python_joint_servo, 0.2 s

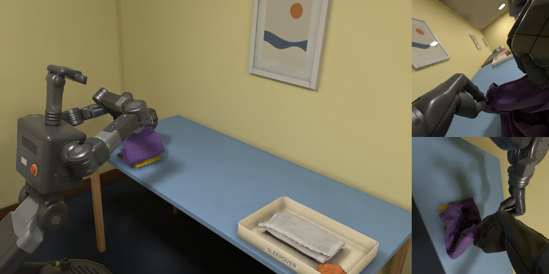R joints 119 -9 -91 84 74 -102 55, 469 96 938, 0 -53 -85, 91 34 -22, 0, tips 16 36 126, 21 51 126, 9 52 127, -13 47 122, -28 48 109. L joints 84 34 -58 67 127 -64 -54, 622 86 933, 0 -56 -83, -24 80 -54, 0, tips 13 -39 123, 21 -49 125, 5 -50 126, -12 -47 122, -27 -49 109. Torso joints 168. Base. Camera -558 -1467 1721, 66 64 -40, 71 -71 3
right.servo_j([2.070, -0.152, -1.581, 1.459, 1.296, -1.787, 0.963])
right.gripper.move(0.000)
right.move_thumb(0.016, 0.036, 0.126)
right.move_index(0.021, 0.051, 0.126)
right.move_middle(0.009, 0.052, 0.127)
right.move_ring(-0.013, 0.047, 0.122)
right.move_little(-0.028, 0.048, 0.109)
left.servo_j([1.472, 0.597, -1.011, 1.168, 2.217, -1.117, -0.937])
left.gripper.move(0.000)
left.move_thumb(0.013, -0.039, 0.123)
left.move_index(0.021, -0.049, 0.125)
left.move_middle(0.005, -0.050, 0.126)
left.move_ring(-0.012, -0.047, 0.122)
left.move_little(-0.027, -0.049, 0.109)
torso.move(0.168)
base.move(0.000, 0.000, 0.000)

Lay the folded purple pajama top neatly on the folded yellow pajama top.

right.servo_j([2.049, -0.252, -1.621, 1.349, 1.277, -1.793, 0.936])
right.move_thumb(0.019, 0.073, 0.108)
right.move_index(0.019, 0.032, 0.117)
right.move_middle(0.005, 0.038, 0.120)
right.move_little(-0.028, 0.049, 0.109)
left.servo_j([1.407, 0.615, -0.963, 1.137, 2.264, -1.144, -1.017])
left.move_thumb(0.019, -0.067, 0.110)
left.move_index(0.019, -0.031, 0.117)
left.move_middle(0.005, -0.039, 0.121)
left.move_ring(-0.012, -0.048, 0.122)
